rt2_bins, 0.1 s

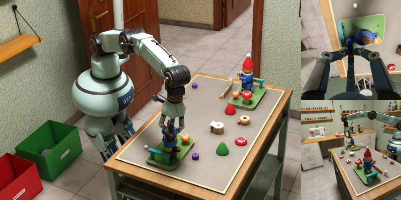R 549 -355 176, -16 -1 -99, 60 79 -11, 11, tips 0 -14 146, 13 7 146, -11 6 146. Base. Camera 1226 -1499 1126, -47 71 -52, 86 51 -9

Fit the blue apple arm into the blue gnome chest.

0 128 128 128 128 128 128 255 128 128 128 128 128 128 128 128 128 128 128 128
